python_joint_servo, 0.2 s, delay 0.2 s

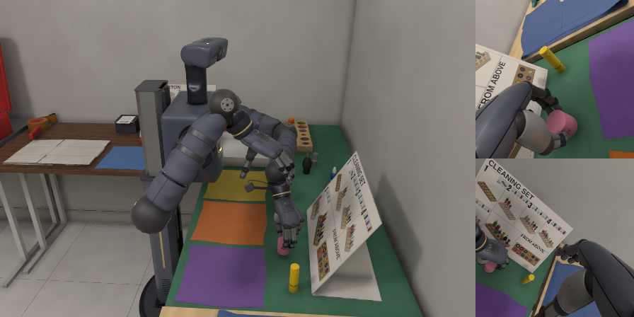R joints 114 100 -56 124 -76 106 -153, 299 -419 356, 0 0 -100, 100 0 0, 96, tips 15 -12 123, 21 106 124, 4 106 125, -13 107 122, -28 104 102. L joints 77 -17 -92 83 53 -62 42, 363 -301 54, 0 0 -100, -43 90 0, 32, tips 15 -22 125, 24 -69 125, 6 -70 125, -10 -41 58, -21 -40 53. Torso joints 601. Base. Camera 299 -1293 842, -7 89 -45, 100 8 -1
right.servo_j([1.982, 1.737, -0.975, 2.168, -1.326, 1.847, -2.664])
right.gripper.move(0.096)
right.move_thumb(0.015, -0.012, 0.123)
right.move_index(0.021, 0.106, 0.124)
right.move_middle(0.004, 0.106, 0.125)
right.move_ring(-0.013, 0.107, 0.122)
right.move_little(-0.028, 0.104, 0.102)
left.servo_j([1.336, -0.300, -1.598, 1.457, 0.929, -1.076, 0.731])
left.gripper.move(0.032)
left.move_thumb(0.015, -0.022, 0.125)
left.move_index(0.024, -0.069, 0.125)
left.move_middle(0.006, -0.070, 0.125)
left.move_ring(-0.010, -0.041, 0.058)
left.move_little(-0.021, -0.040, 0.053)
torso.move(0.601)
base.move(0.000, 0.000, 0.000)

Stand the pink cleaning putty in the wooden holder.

right.servo_j([1.981, 1.741, -0.977, 2.172, -1.326, 1.843, -2.666])
left.servo_j([1.448, -0.302, -1.522, 1.486, 1.032, -1.138, 0.726])
left.gripper.move(0.018)
left.move_thumb(0.016, -0.034, 0.122)
left.move_index(0.023, -0.063, 0.124)
left.move_middle(0.006, -0.065, 0.124)
left.move_ring(-0.010, -0.041, 0.057)
left.move_little(-0.021, -0.041, 0.051)
torso.move(0.602)
